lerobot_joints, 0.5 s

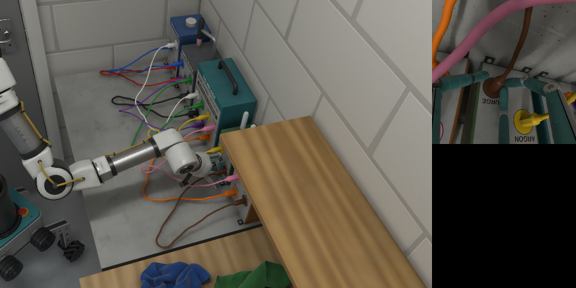R joints -6 35 30 87 47 -59 -81, 496 -703 62, 67 -10 -74, 49 80 34, 22, tips 0 -36 199, 7 4 199, -8 4 199. Torso joints 481. Base. Camera -438 -1157 1372, 59 30 -75, 58 -81 13
{"j1.pos": -5.8, "j2.pos": 35.3, "j3.pos": 30.1, "j4.pos": 87.4, "j5.pos": 47.4, "j6.pos": -58.7, "j7.pos": -80.5, "grip.pos": 13, "thumb_x.pos": 0.0, "thumb_y.pos": -35.5, "thumb_z.pos": 199.3, "index_x.pos": 7.1, "index_y.pos": 4.1, "index_z.pos": 199.3, "middle_x.pos": -7.7, "middle_y.pos": 4.4, "middle_z.pos": 199.5, "t1.pos": 481.3, "forward.pos": 0.0, "left.pos": 0.0, "turn_left.pos": 0.0}

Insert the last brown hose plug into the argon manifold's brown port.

{"j1.pos": -11.8, "j2.pos": 36.0, "j3.pos": 33.4, "j4.pos": 102.2, "j5.pos": 42.0, "j6.pos": -68.3, "j7.pos": -72.4, "grip.pos": 13, "thumb_x.pos": 0.0, "thumb_y.pos": -35.0, "thumb_z.pos": 198.6, "index_x.pos": 8.0, "index_y.pos": 4.1, "index_z.pos": 199.4, "middle_x.pos": -7.9, "middle_y.pos": 4.7, "middle_z.pos": 199.5, "t1.pos": 481.8, "forward.pos": 0.1, "left.pos": 0.1, "turn_left.pos": 0.0}
